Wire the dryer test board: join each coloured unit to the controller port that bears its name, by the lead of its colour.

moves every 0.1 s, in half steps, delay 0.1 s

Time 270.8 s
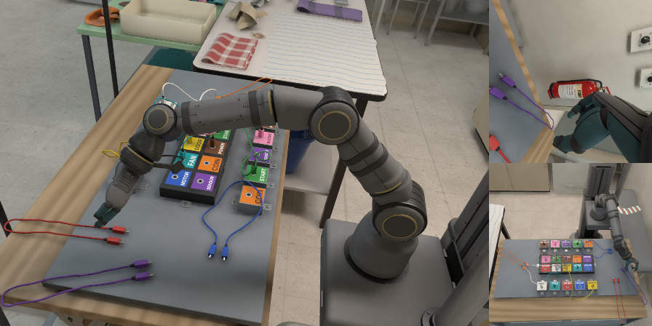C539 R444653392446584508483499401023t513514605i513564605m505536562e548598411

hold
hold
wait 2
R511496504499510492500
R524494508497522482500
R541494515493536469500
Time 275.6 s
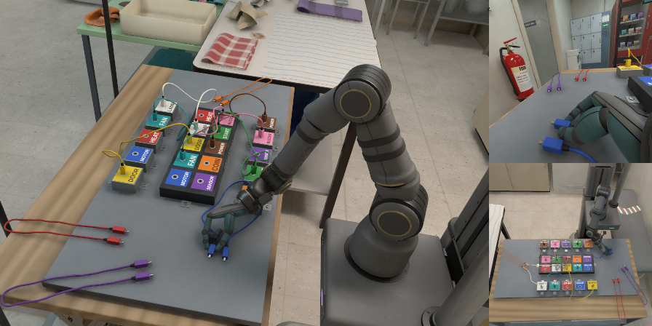C539 R499687403483562423403501522003t513529604i513553606m505536562e562590418

R498486502t501510497i502490497m500500499
R497458507502502500500t502520492i503481492m500500497
R491420516510506496500t503522491i504479491
R482384527521512494500t501514495i502486495m500500497
R476370539533518490500t501510497i502490497m500500497
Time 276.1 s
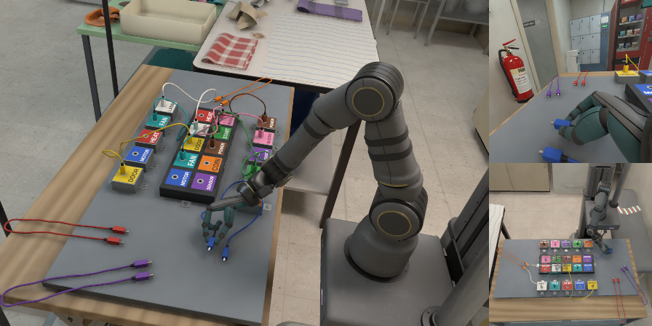C539 R498680405482564425403501524000t513531604i513551605m505537560e566587416

R473374543538524487500t501511496i502489496
R471392546540526487500t501514494i503486494m500500497
R473414543538524487500t501512495i502487495
R472434539536522488500t500510496i501490496m500500497
R476450537532520486500t501510497
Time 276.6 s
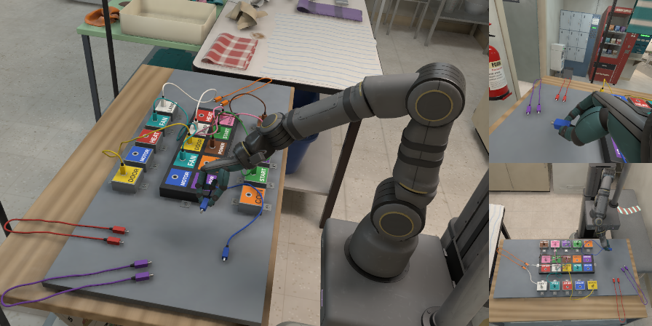C539 R493659413479582447408501538001t513530604i513551605m505537556e588580404

R477462532530520487500m500500498
R479474532528520487500i502490497m500501498
R479482530526518487500
R479490528526516485500
R479494530526516485500
